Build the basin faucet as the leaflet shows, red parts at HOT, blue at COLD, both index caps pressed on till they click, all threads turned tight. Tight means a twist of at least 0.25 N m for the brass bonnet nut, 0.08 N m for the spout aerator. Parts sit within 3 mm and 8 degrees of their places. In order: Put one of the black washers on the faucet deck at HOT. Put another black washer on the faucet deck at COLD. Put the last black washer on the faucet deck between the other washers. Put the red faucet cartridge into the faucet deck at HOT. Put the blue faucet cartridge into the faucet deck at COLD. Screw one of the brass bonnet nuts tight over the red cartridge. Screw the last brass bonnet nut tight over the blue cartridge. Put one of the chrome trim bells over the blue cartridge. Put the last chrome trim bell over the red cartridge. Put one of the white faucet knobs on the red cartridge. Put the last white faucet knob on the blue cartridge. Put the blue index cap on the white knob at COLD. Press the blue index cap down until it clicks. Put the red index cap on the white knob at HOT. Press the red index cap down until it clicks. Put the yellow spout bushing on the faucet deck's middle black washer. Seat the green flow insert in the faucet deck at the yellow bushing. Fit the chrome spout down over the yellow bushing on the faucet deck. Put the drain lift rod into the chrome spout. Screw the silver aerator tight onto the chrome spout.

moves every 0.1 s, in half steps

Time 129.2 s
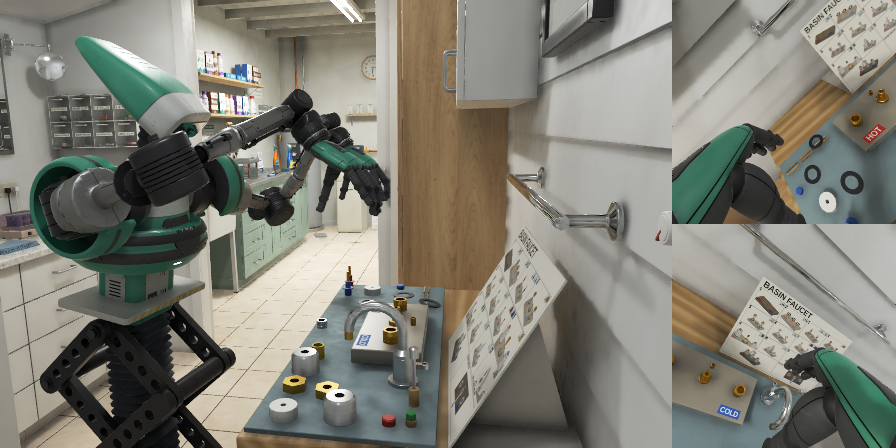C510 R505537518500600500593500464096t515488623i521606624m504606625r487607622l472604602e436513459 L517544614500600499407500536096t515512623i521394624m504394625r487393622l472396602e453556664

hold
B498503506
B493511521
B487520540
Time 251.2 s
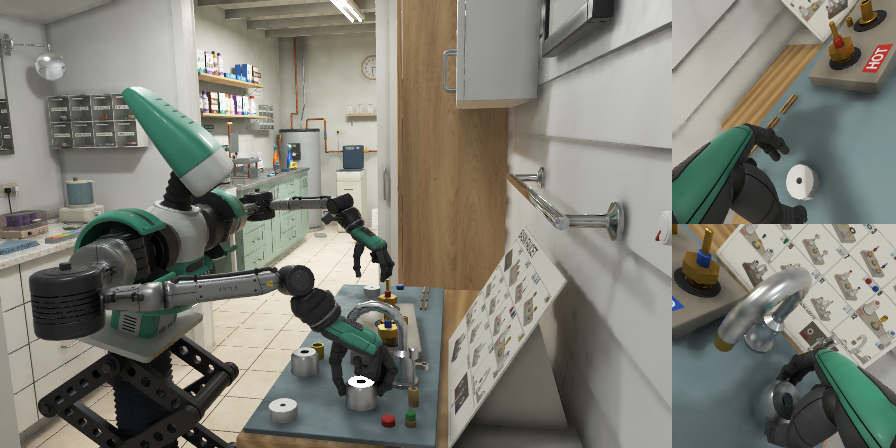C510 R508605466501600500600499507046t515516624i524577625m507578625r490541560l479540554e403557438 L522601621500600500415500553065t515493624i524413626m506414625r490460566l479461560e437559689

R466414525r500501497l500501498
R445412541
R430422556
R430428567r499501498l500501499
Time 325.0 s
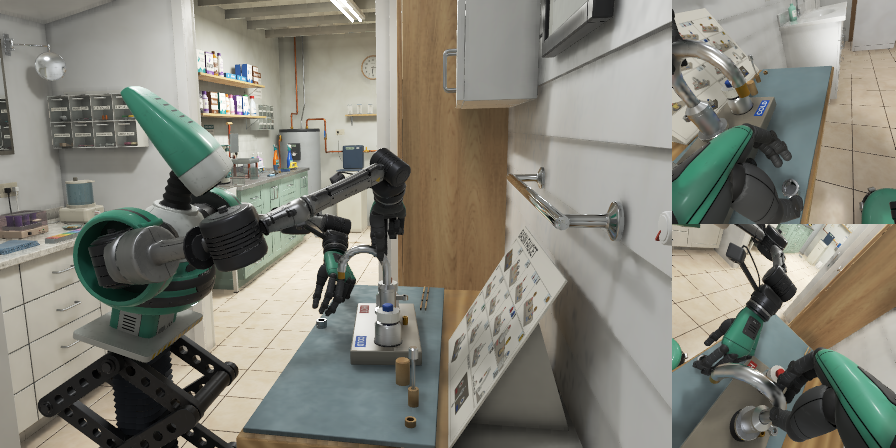C510 R523565539501600504503496600012t515532624i524560625m505558625r490543556l478542551e456543477 L488602558463591480459504591043t515482624i524424625m506424625r490460566l479461559e468568670

R502498501500500500500
R503496499
hold
hold
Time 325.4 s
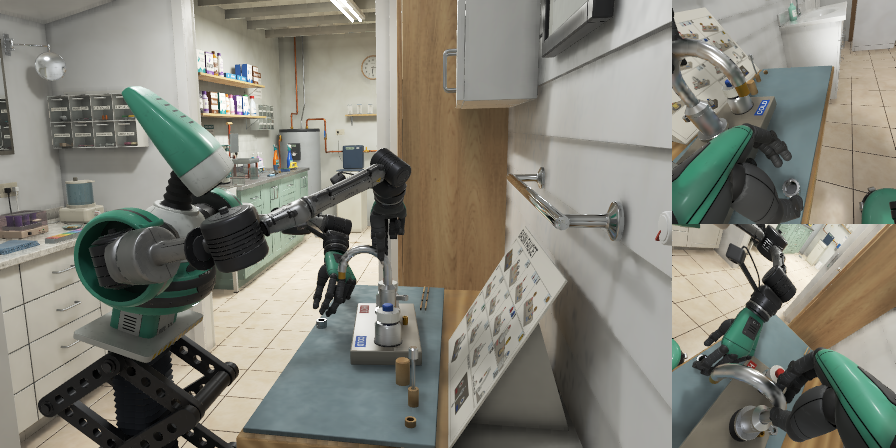C510 R523565539501600504503496600012t515532624i524560625m505558625r490543556l478542551e456544477 L488602558463591480459503591043t515482624i524424625m506424625r490460566l479461559e468568670

hold
hold
hold
R500502500499502502500
R500506500499504502500
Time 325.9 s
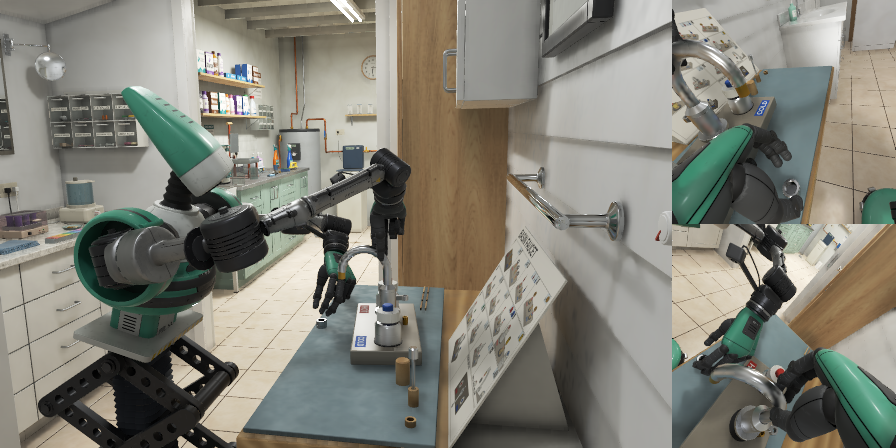C510 R523565539500600504504496600012t515532624i524560625m505558625r490543556l478542551e456544477 L488602558463591480459504591043t515482624i524424625m506424625r490460566l479461559e468568670

R500510500
R501512498
R503514499
R503516497
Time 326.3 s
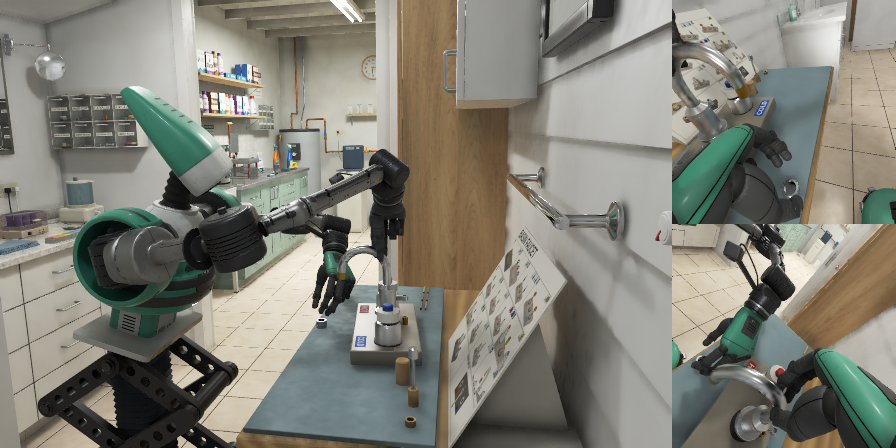C510 R523565540501600504505496600012t515532624i524560625m505558625r490543556l478542551e456544477 L488602558463591480459504591043t515482624i524424625m506424625r490460566l479461559e468568670

R503518497
R503518497
R503520499
R503522497
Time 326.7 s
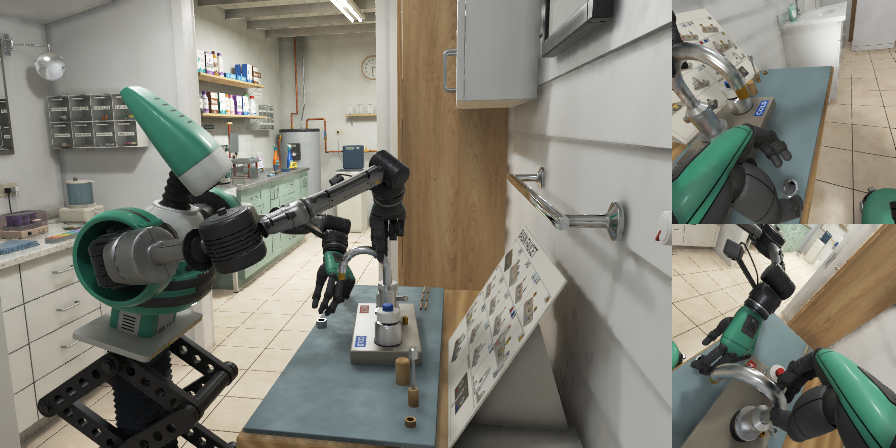C510 R523566540501600504505496600012t515532624i524560625m505558624r490543556l478542551e456544476 L488602558463591480459504591043t515482624i524424625m506424625r490460566l479461559e468568670

R503524497
R505524498
R505524498
R503524497
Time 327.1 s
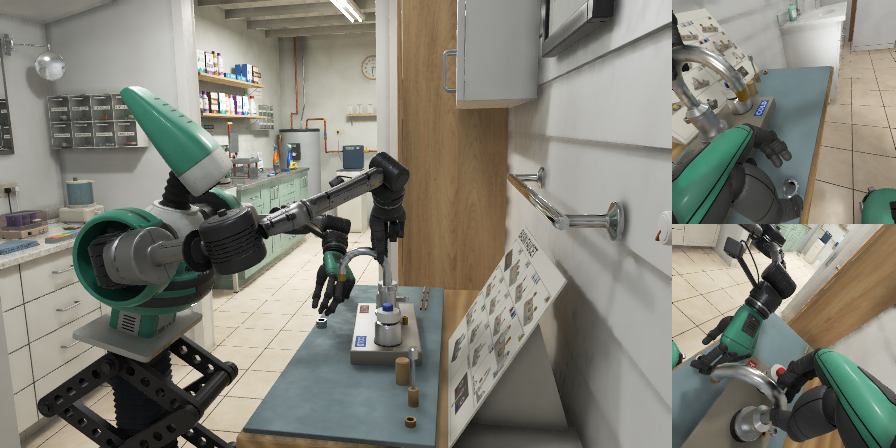C510 R523567540501600504505496600012t515532624i523559624m505558624r490543556l478542551e456545476 L488602558463591480459504591043t515482624i524424625m506424625r490460566l479461559e468568670

R503524497
R503524497
R503526497
R503526497
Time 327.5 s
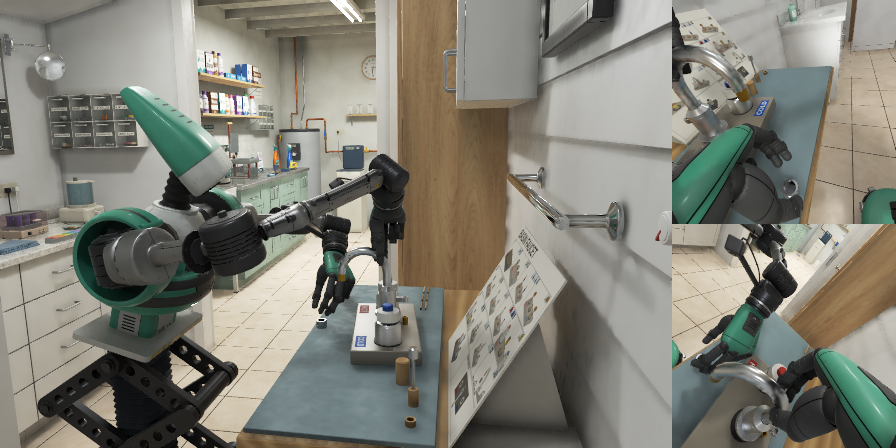C510 R523568540501600504505496600011t515532624i523557624m505558624r490543556l478542551e456545476 L488602558463591480459504591043t515482624i524424625m506424625r490460566l479461559e468568670

R503524497t499522492i499495499
R503512497t498517493
R501502498t499507497i500497499m500491496
R500502500m500494498
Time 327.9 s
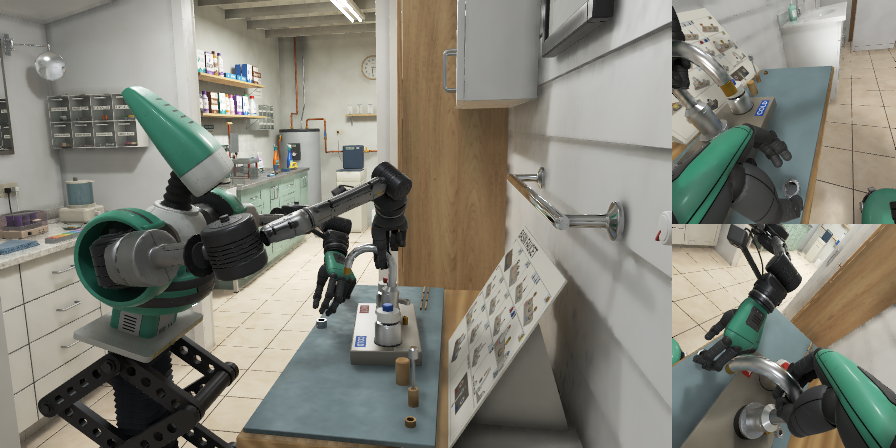C510 R524571539500600503505497600000t514545620i523554623m505552622r490543556l478542551e456547475 L488602558463591480459504591043t515482624i524424625m506424625r490460566l479461559e468568670

R500504500t503511496
R500506500i499496499m500494498
R500506500t503512495
R500506500m500493497
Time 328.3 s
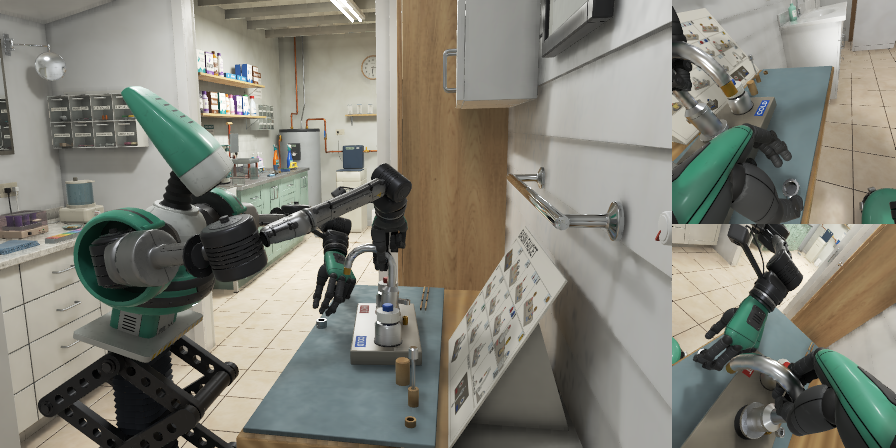C510 R524572539500600503505497600000t515546621i523554623m506551623r490543556l478542551e456547475 L488602558463591480459504591043t515482624i524424625m506424625r490460566l479461559e468568670

R500506500t502512495i499494498
R500506500t499491504i501504502m500503502r500499505l501498504
R500506500t499496503i501500502m500500502r500497511l501497509
R500508500
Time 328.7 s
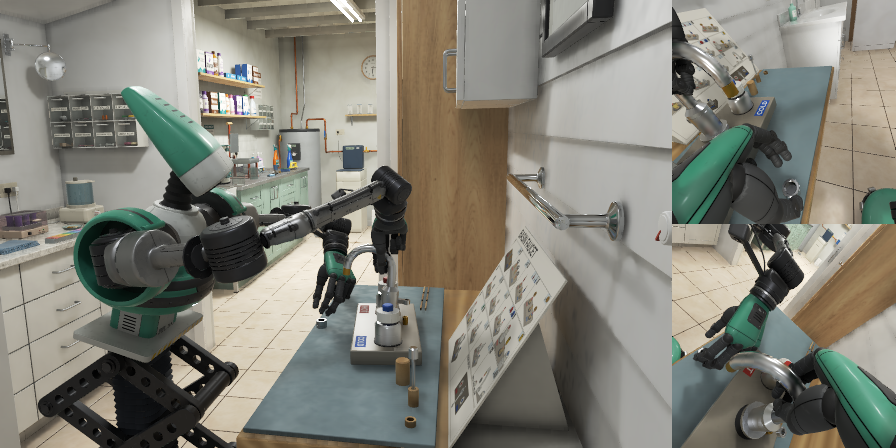C510 R524573539500600503505497600000t515541623i524556625m506552625r490541561l479539555e456548475 L488602558463591480459504591043t515482624i524424625m506424625r490460566l479461559e468568670

R500508500t500502501i500496501m500501501
Rt500502499i499498499m500499499r500500501
Rt501510496i498495497m500495497r500501498l500501498
Rt502518492i498492496m499490495r500500497l501500497
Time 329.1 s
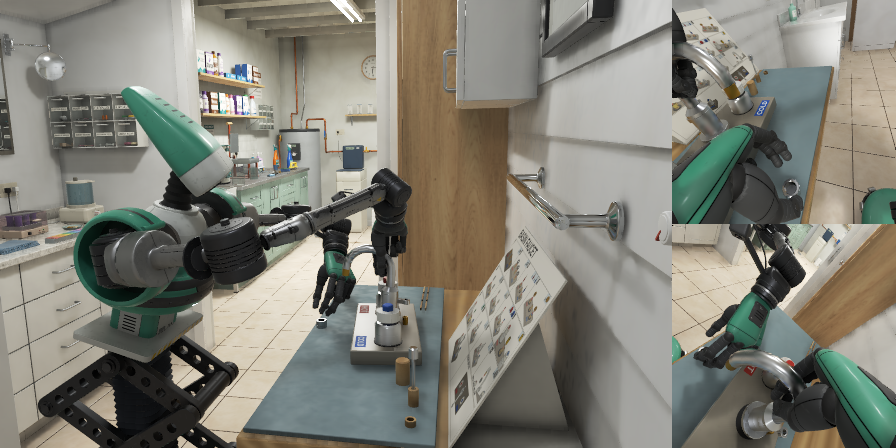C510 R524575539500600503505497600000t515543623i523552625m506552625r490540566l479539559e456548475 L488602558463591480459504591043t515482624i524424625m506424625r490460566l479461559e468568670

R500498500t502513494i499495497m499494496r500500498l501500498
R501496498t501497499i500506500m500506499r500499500l501500500
R501494498t500480502i502517501m501518501r500500502l500500502
R501496498t500474502i501520501m501522501
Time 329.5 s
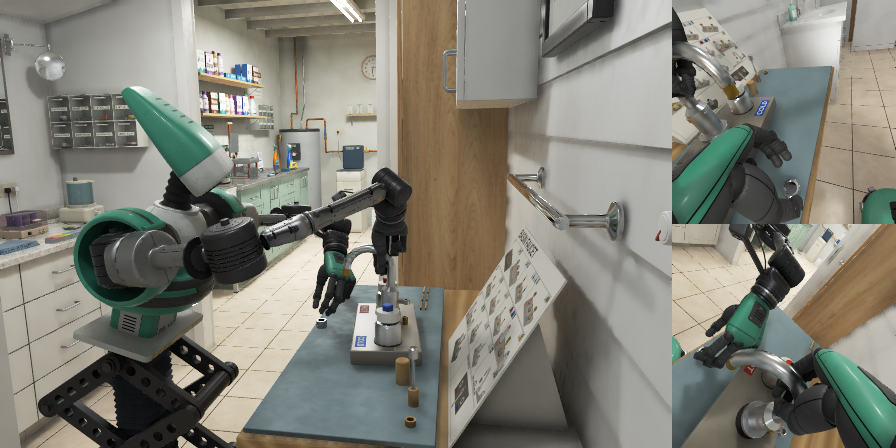C510 R524574539500600503505497600003t516541622i524558625m506558624r490540564l479539558e456548475 L488602558463591480459504591043t515482624i524424625m506424625r490460566l479461559e468568670

R500506500500506500500i500516501m500519501
R503518499500514500500m500509500l500500501
R504522500500520500500m500502500
R505520498500520500500m500499500
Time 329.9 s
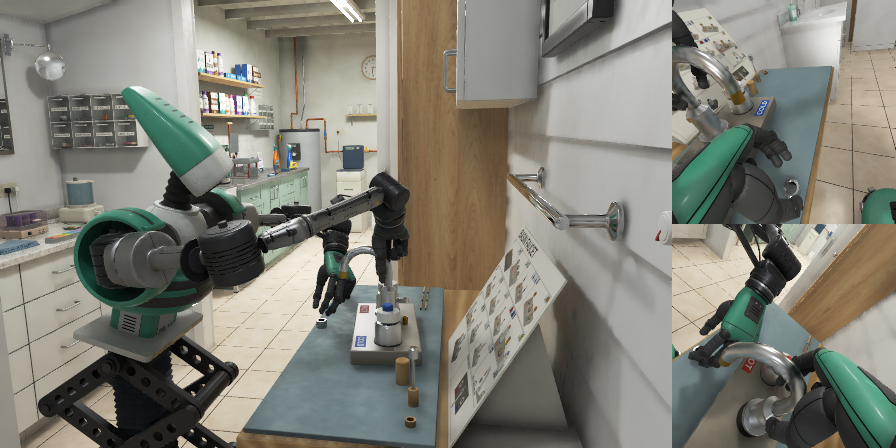C510 R524577539500600503513497599040t515520624i524574626m507576625r490540566l479539560e455549473 L488602558463591480459504591043t515482624i524424625m506424625r490460566l479461559e468568670

R504514500500514500500
R502508501
hold
hold
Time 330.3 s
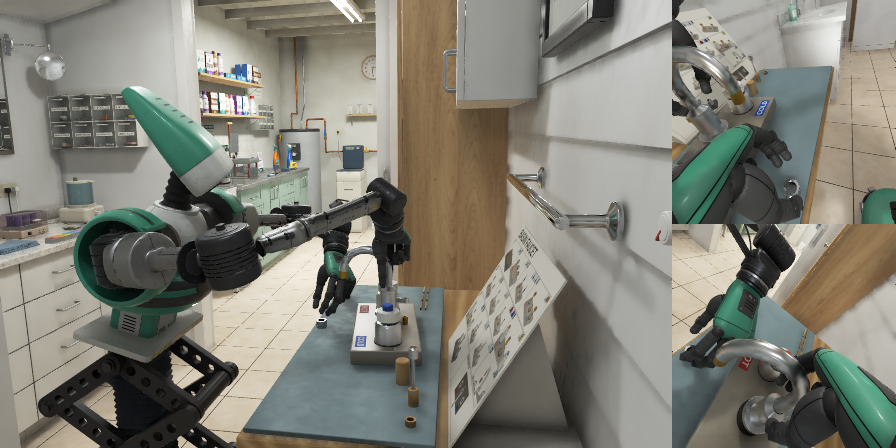C510 R525579539500600503519497598041t515519624i524574626m506575625r490540566l479539560e455550472 L488602558463591480459504591043t515482624i524424625m506424625r490460566l479461559e468568670

hold
R505502498501500507500
R512504498501500513500
R513504501500500515500
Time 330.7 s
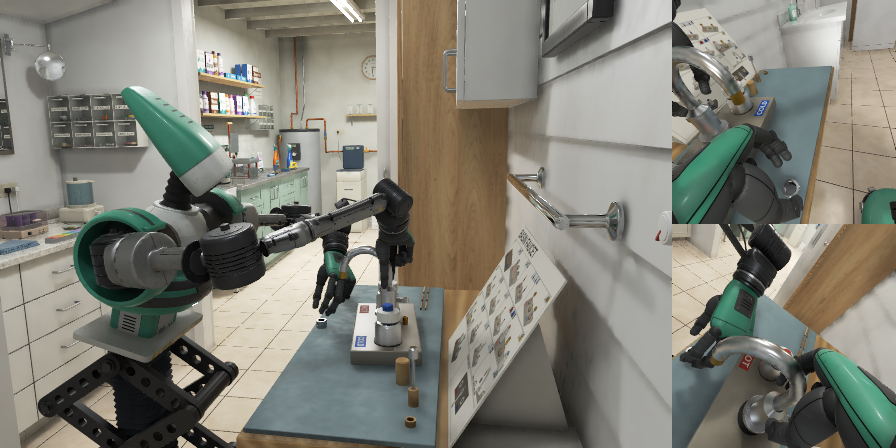C510 R526579539494600504520497598041t515519624i524574626m506575625r490540566l479539560e456550474 L488602558463591480459504591043t515482624i524424625m506424625r490460566l479461559e468568670

R508504501500500511500
R502502501500500506500
hold
R500498500
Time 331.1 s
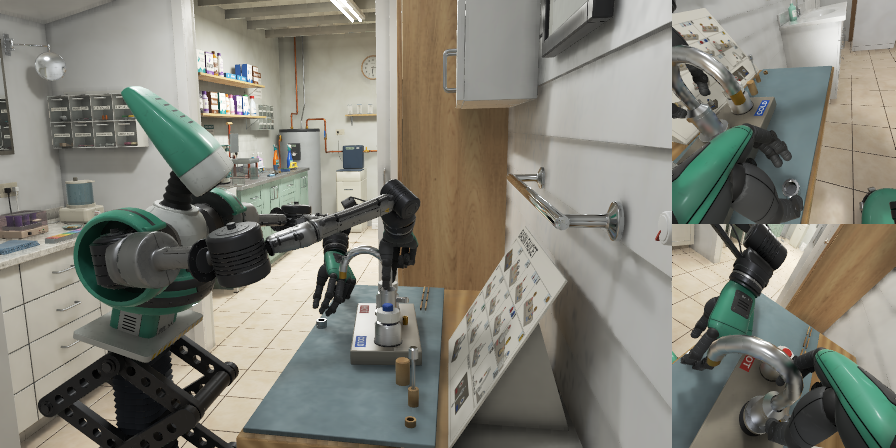C510 R527580539490599504520498598041t515519624i524574626m506575625r490540566l479539560e458551477 L488602558463591480459504591043t515482624i524424625m506424625r490460566l479461559e468568670

hold
hold
Rt500504500i500494500m500495500
R500498500501500498500
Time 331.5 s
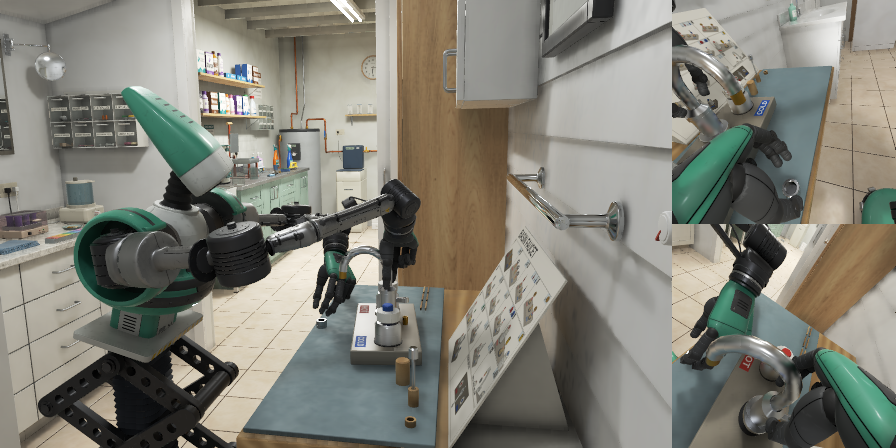C510 R527580539490599504520498598036t515521624i524571626m506572625r490540566l479539560e458550477 L488602558463591480459504591043t515482624i524424625m506424625r490460566l479461559e468568670

Rt500504500i500494499m500495500
Rt500503500i500494499m500495500
Rt500503500i500495500m500495500
Rt500503500m500495500
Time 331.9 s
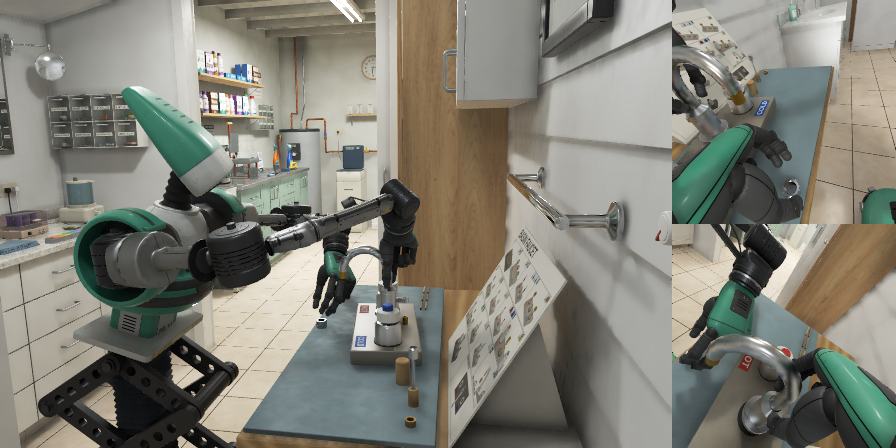C510 R527579539491600504520498598026t515525624i524564625m506566625r490540566l479539560e458551477 L488602558463591480459504591043t515482624i524424625m506424625r490460566l479461559e468568670

R498498499t500503500i500496500m500495500
Rt499504500i500495500m500495500
Ri500495500m500495500
Rt500504500i500495500m500495500
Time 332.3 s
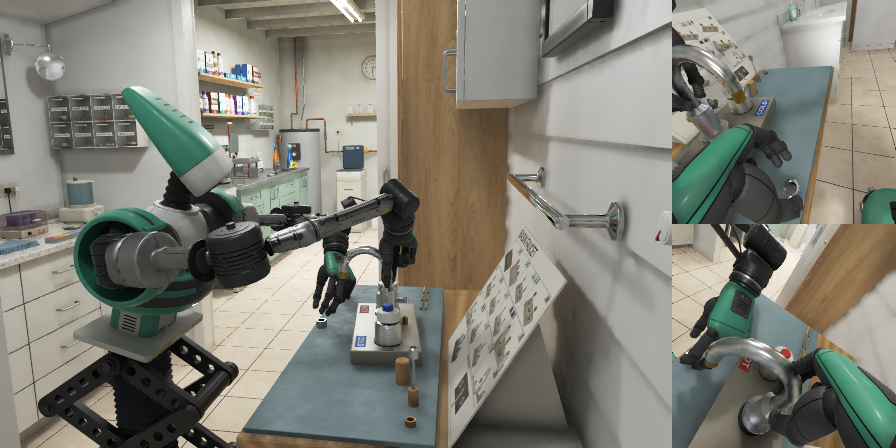C510 R527579539491600504520498598017t515529624i524559626m506561626r490540566l479539560e458551477 L488602558463591480459504591043t515482624i524424625m506424625r490460566l479461559e468568670

Rt500504500i500495500m499500500
Rt500504500i500494500m500501500
Ri499498499m500497499
Rt501511497i498494497m500492497r500501498l500500498
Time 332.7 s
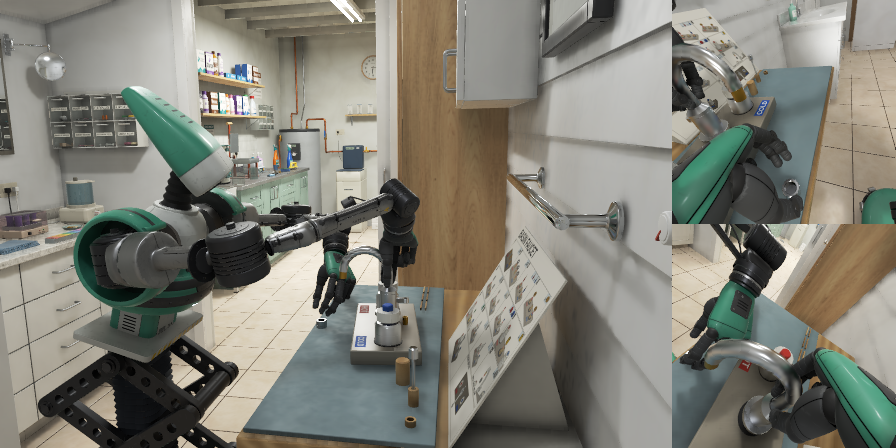C510 R527579539491600504520498598013t515530625i524557626m506560626r490540566l479539560e458550477 L488602558463591480459504591043t515482624i524424625m506424625r490460566l479461559e468568670

Rt502516495i498493496m500491496r500500497
R500500500t502515495l501500497
Rt502516495i499492497m499491497r500500497l501501497
Rr500500497
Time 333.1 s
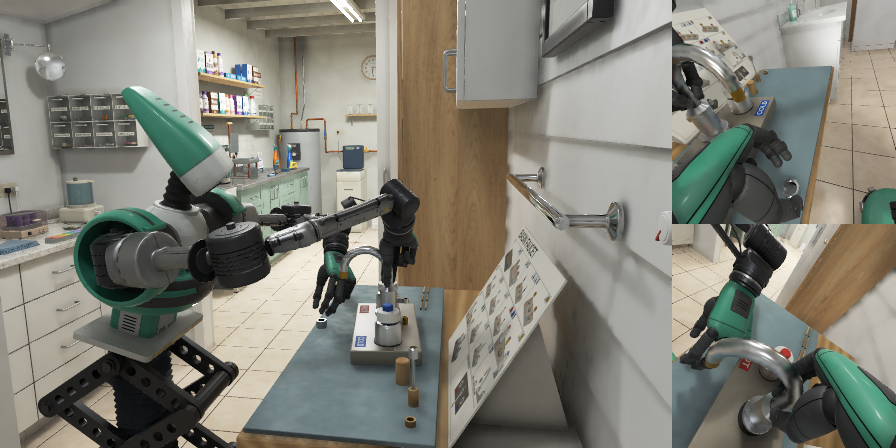C510 R527579539491600504520498598011t515532624i524556625m506559625r491540562l479539556e458551477 L488602558463591480459504591043t515482624i524424625m506424625r490460566l479461559e468568670

R497500501501494498500r500500497l500500498
R497500501499490497500r500500497l500500498
R497502503497488497500
R497504503497488497500i498493498r499501497l500501498
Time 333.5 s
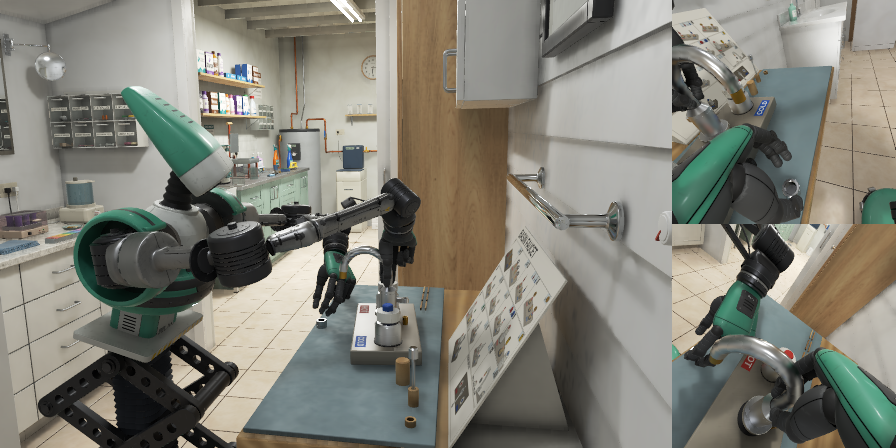C510 R527579539493600503513498599010t515532624i524555625m505558626r491540559l479540554e458551478 L488602558463591480459504591043t515482624i524424625m506424625r490460566l479461559e468568670

R499510502499492497500t502517495m500491496l500501498
R501516498t502519493i497491497m500490495
R501522496t502521492i497490496m500489495r500501499l500501499
R501526496t502522492m500489495l500501499
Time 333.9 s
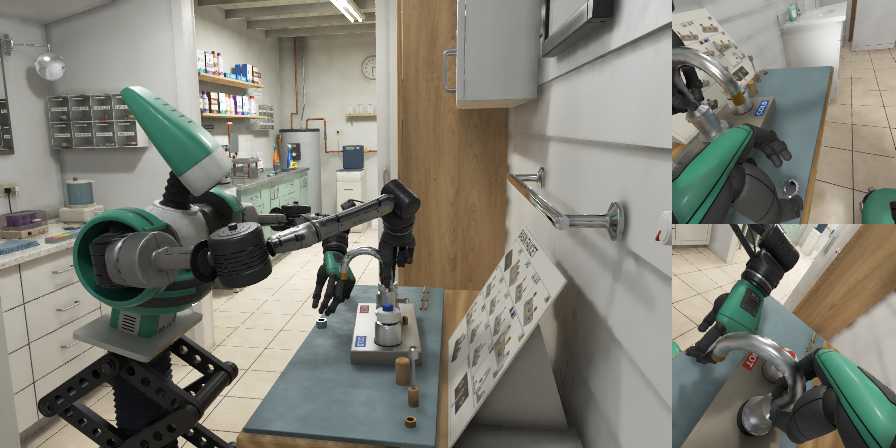C510 R527580539494600503511498599009t516532624i523555625m506558625r490541557l478541552e459551478 L488602558463591480459504591043t515482624i524424625m506424625r490460566l479461559e468568670

R503532497r500502499e498506495
R504536495
R503536493
hold
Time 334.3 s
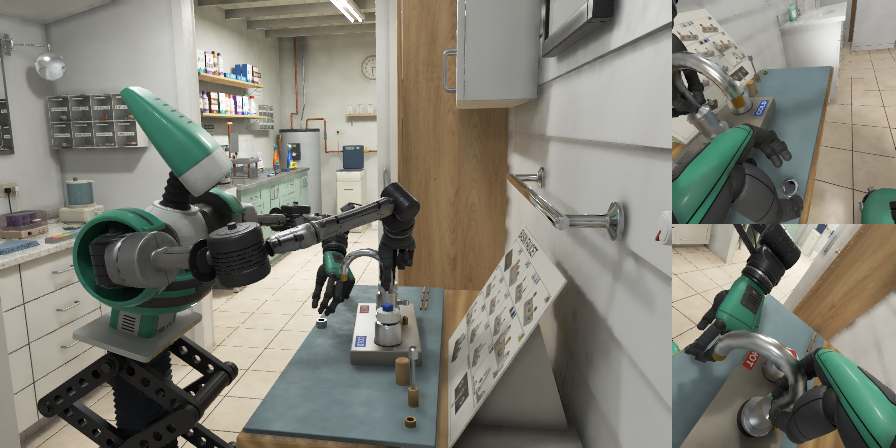C510 R527582540495600503511497599009t516532624i523554625m506557624r490543556l478542551e458551478 L488602559463591480459504591043t515482624i524424625m506424625r490460566l479461559e468568670

hold
hold
R500526496499488504500
R500528496499478504500
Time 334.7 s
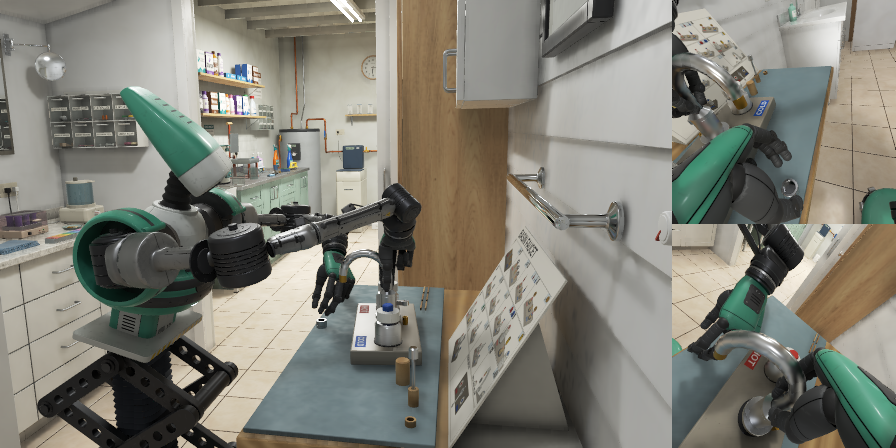C510 R527582539494600503506497600009t517531624i523554625m506557623r490543556l478542551e459552478 L488602559463591480459504591043t515482624i524424625m506424625r490460566l479461559e468568670

R500530494497482503500
R502534494
R503538493
R503540493
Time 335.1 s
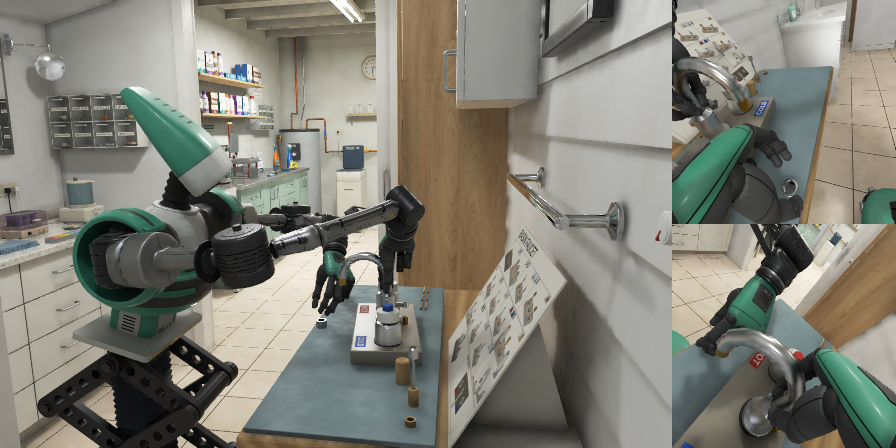C510 R527584539495600502500498600009t518531624i523554625m506557623r490543556l478542551e460552481 L488601559463591480459504591043t515482624i524424625m506424625r490460566l479461559e468568670

R503540493
R502540494
R502536494
hold
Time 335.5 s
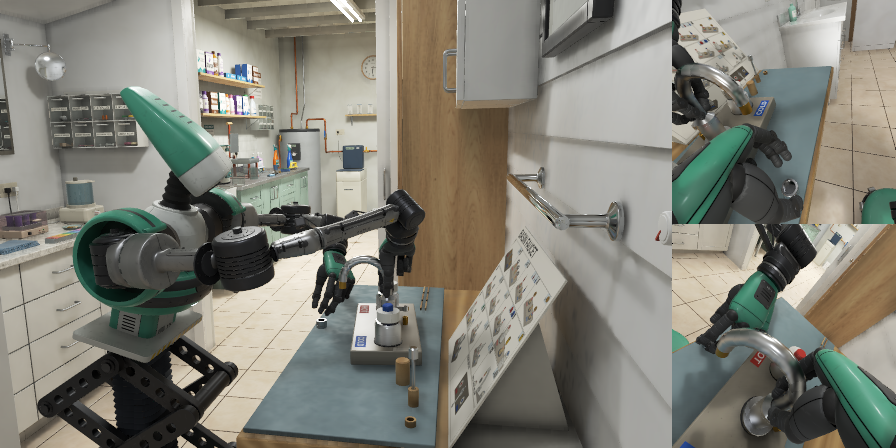C510 R527585539495600503500498600009t518531624i523554625m506557623r490543556l478542551e460553480 L488601559463591480459504591043t515482624i524424625m506424625r490460566l479461559e468568670

hold
R503516493t500512497i499495498m500495499
R503504493t500501500i500500501m500499500
R502502494t500499500i500501500m500501500
R501500496t500498500i500501500m500501500
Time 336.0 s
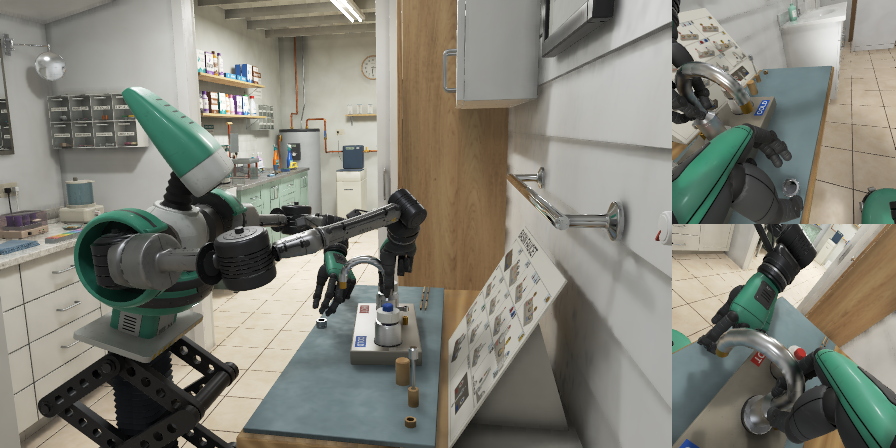C510 R527585539493600502500498600013t518530624i524557626m506559623r490543556l478542551e460553481 L488602558463591480459504591043t515482624i524424625m506424625r490460566l479461559e468568670

R500496496500500500500t500497500i499501499m500502500
R499490497t500497500i499501499m500502500
R496472499501502498500t499492500i500512499m500510500r500500503l501498502
R491452501499506497500t498493500i500516499m500514501r500499504l501497503
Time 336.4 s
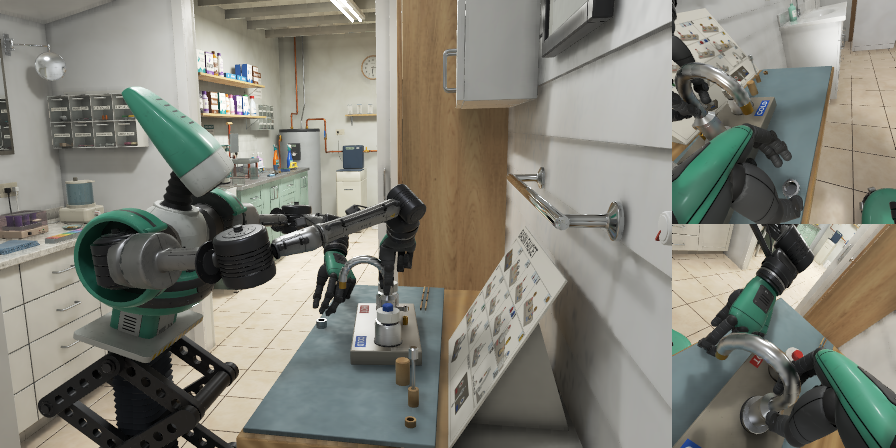C510 R527581539494600502501498600025t517524624i523564625m506565624r490543558l478540552e460552480 L488602558463591480459504591043t515482624i524424625m506424625r490460566l479461559e468568670

R484434502498508495500t498495500i500515499m501511501r500497505l500498505e485464483
R474428507498510495500t498498500i500506500m501504501r500498505e479462477
R456442508499510493500i500500501r500500504l500500503e472470461
R442460509499510493500i500498501r500501503e466482450
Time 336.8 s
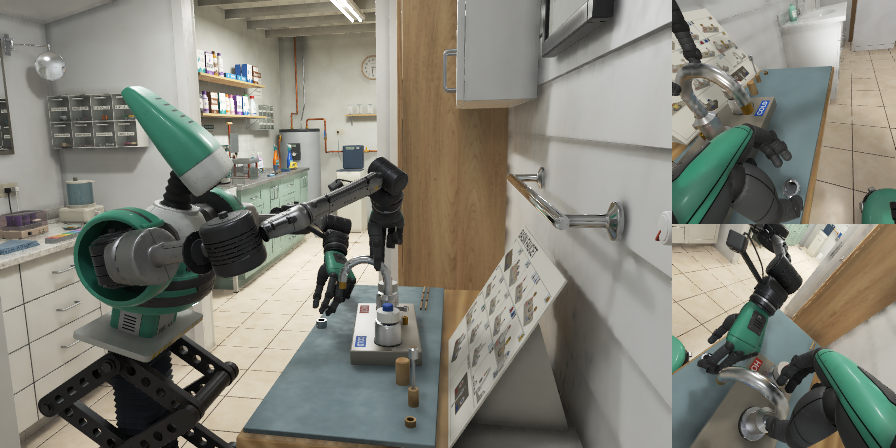C510 R520569540499600500508500600037t515521624i523574625m507573625r490541563l478539557e456545475 L488601558463591480459504591043t515482624i524424625m506424625r490460566l479461559e468567670

R443478508500508496500r500500502l501500502
R457490506i500499500r500500502
R477496504500502500500l501500502
R490500503r500500501
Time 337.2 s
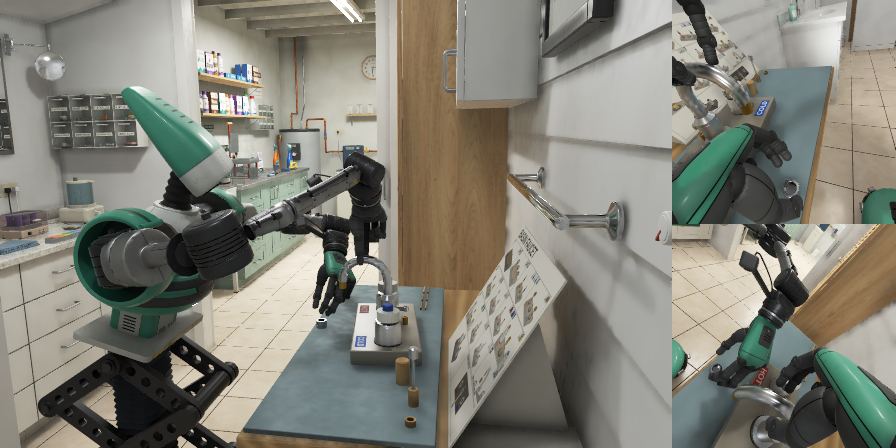C510 R512567541500600500511500599037t515521624i523573625m507572625r490541566l479539559e451544469 L488602558463591480459504591043t515482624i524424625m506424625r490460566l479461559e468568670

Rl500500501
hold
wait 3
R502502501
hold
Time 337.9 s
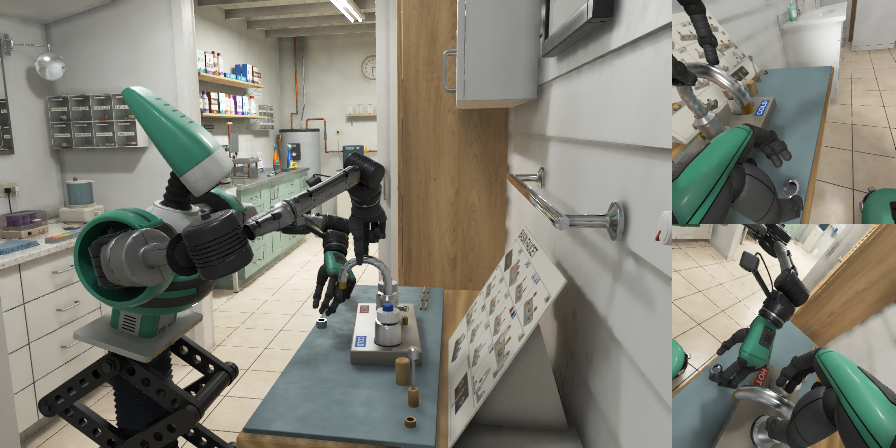C510 R512567541500600500511500599037t515521624i523573625m507572625r490541566l479539560e451544468 L488602558463591480459504591043t515482624i524424625m506424625r490460566l479461559e468568670

hold
hold
R499498493
R498498484
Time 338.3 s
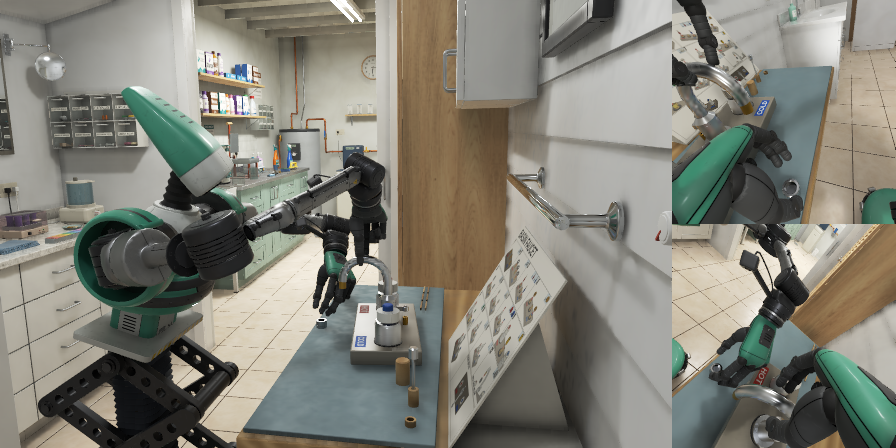C510 R513567540500600500511500599037t515521624i523573625m507572625r490541566l479539560e451545468 L488602558463591480459504591043t515482624i524424625m506424625r490460566l479461559e468568670

R498500484
R498500488
R499500493
R498500495
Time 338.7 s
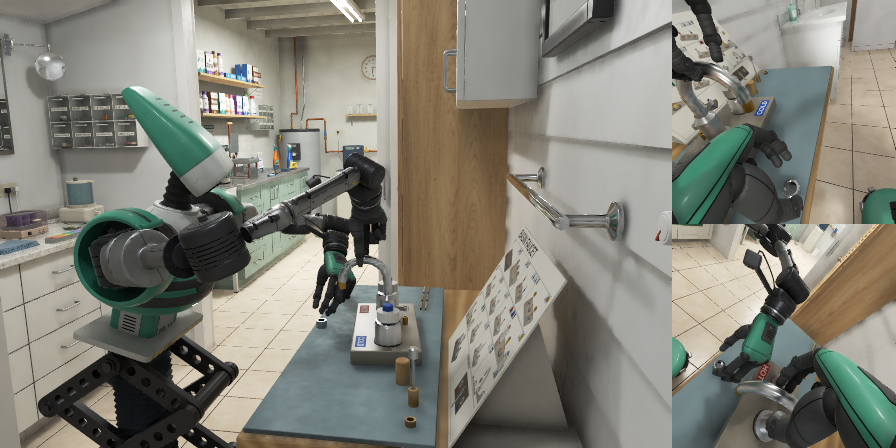C510 R512567538500600500511500599037t515521624i523573625m507573625r490541566l479539560e450545467 L488602558463591480459504591043t515482624i524424625m506424625r490460566l479461559e468568670

hold
hold
hold
R501496503t500502500i500498500m500498500
R500490504t500506499
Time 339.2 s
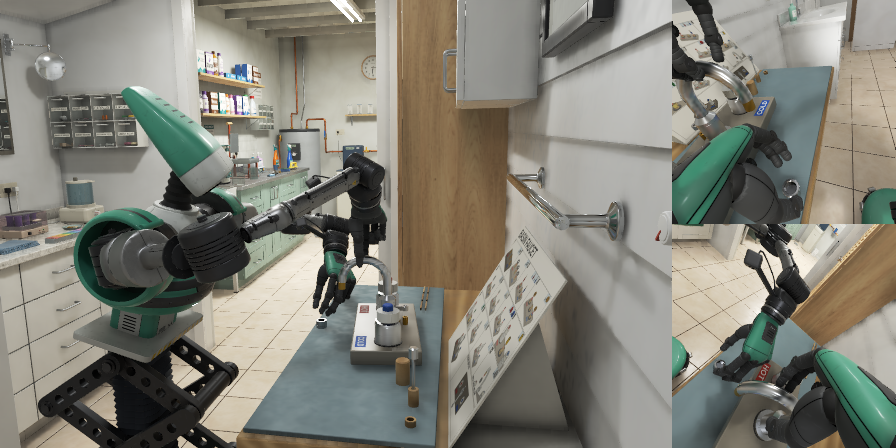C510 R512567538500600500511500599036t515521624i523572625m507572625r490541566l479539560e450545467 L488602558463591480459504591043t515482624i524424625m506424625r490460566l479461559e468568670

R502470501500504500500t501514497i500494499m499494498r500500497l500501498
R502452490500510500500t501521495i499490498m499490497l501500497
R508458464501522498500t499496501i500501500m500501501r500499501l500500501e481480484
R515480435501532498500r500500502l500500502e467486465
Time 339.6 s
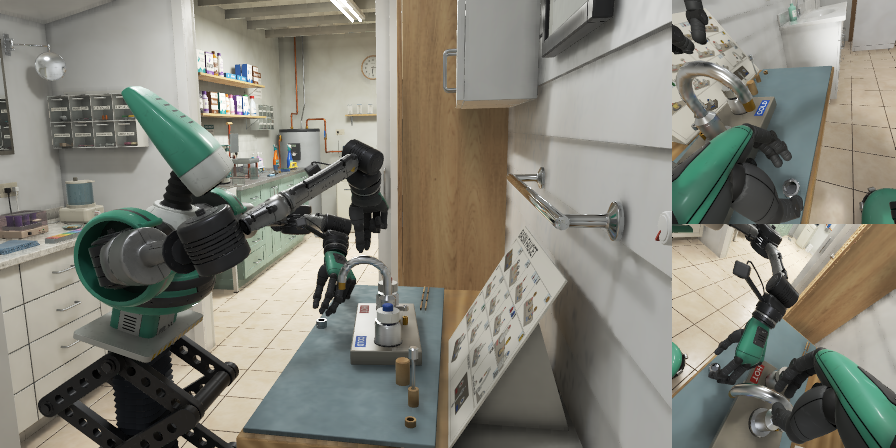C510 R513560536500600500518500598013t516537622i523565624m506565623r490540564l479539558e449542467 L488602558463591480459504591043t515482624i524424625m506424625r490460566l479461559e468568670

R521504409501538498500t499486503r500500502
R524516397501540498500
R525522394501538498500
R524524391500536500500e456516459
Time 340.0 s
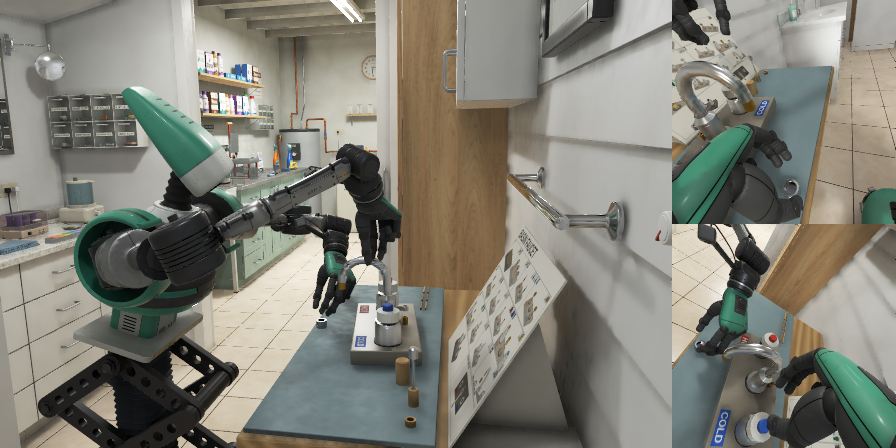C510 R518562516501600501544499590033t515523624i523571625m506571626r490540566l478539560e441544457 L488602558463591480459504591043t515482624i524424625m506424625r490460566l479461559e468568670

R524528391500536500500e460514465
R526530392501536498500e461510469
R525532394501536498500
R523534393501536498500
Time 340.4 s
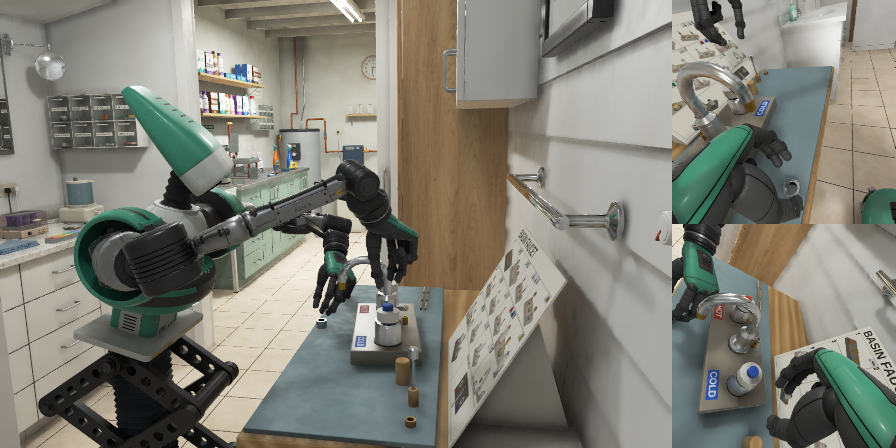C510 R523568494502600502565497576033t515523624i523571625m506571626r490540566l478539560e433546451 L488601558463591480459504591043t515482624i524424625m506424625r490460566l479461559e468567670

R523540395500536500500
R526538396500538500500
R525536400501538498500
R519536409501538498500
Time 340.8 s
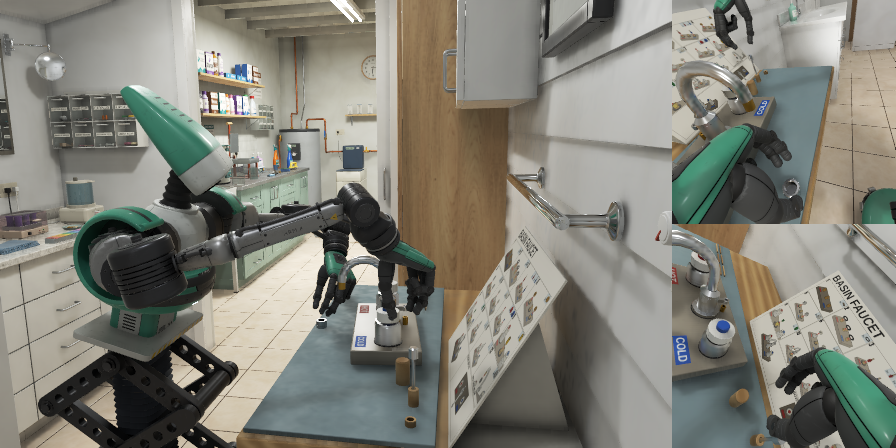C510 R528576473503600502583497556033t515523624i523571625m506571626r490540566l478539560e429550447 L488602558463591480459504591043t515482624i524424625m506424625r490460566l479461559e468567670

R513528434499532497500
R509520461498524499500e491500494
R504510484498514499500e491492496
Re494494498
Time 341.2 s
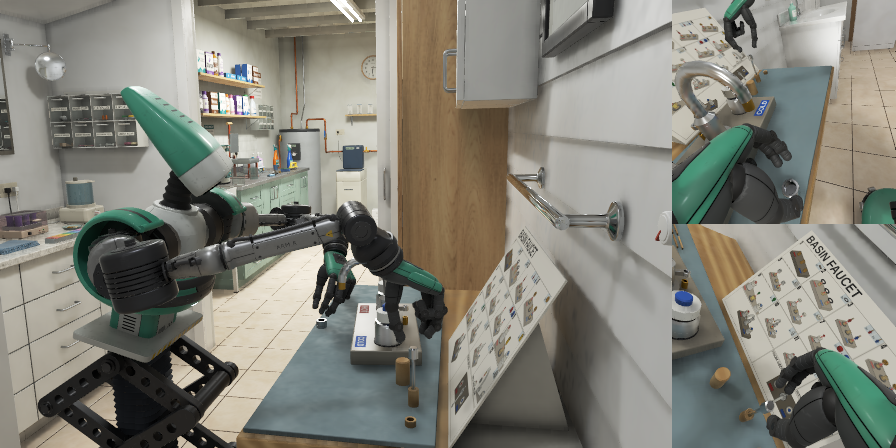C510 R530581463503600501591497541033t515523624i523571625m506571626r490540566l478539560e426551446 L488602558463591480459503591043t515482624i524424625m506424625r490460566l479461559e468568670

hold
hold
hold
hold
R499512502t500504500i500498500m500497500
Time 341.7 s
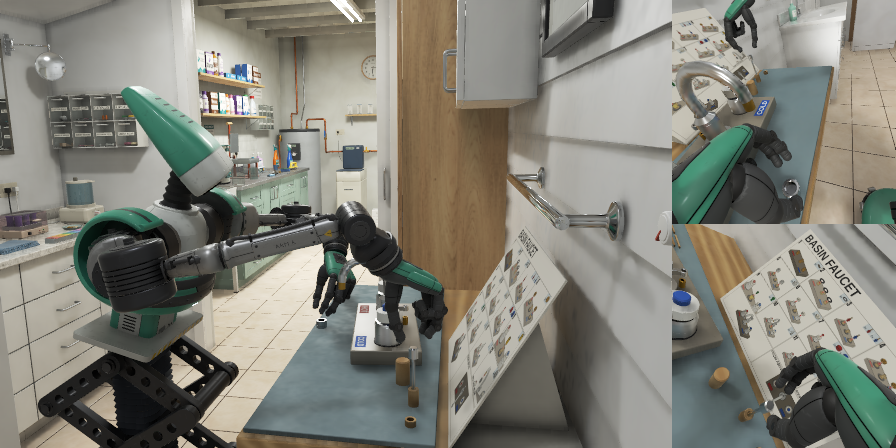C510 R530581463504600501591496540033t515523624i523571625m506571626r490540566l478539560e426550446 L488602558463591480459504591043t515482624i524424625m506424625r490460566l479461559e468568670

R499526502t500506500i500496500m500494500
R499534502t500506500
R499530502t500505500i500496501m500494500
R499522502t500504500i500496500m500494500
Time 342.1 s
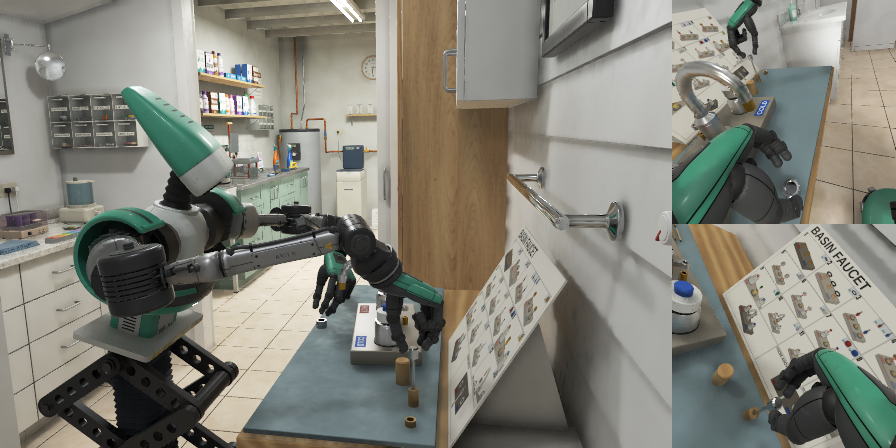C510 R530586463504600501591496540022t515529625i523567625m506565626r490540566l478539560e425552445 L488602558463591480459504591043t515482624i524424625m506424625r490460566l479461559e468568670

R498514499t500504500i500495500m500494500
Rt500505500i500494500m500494500
Rt500505500i500495500m500494500
Rt500500499i500495500m500499500
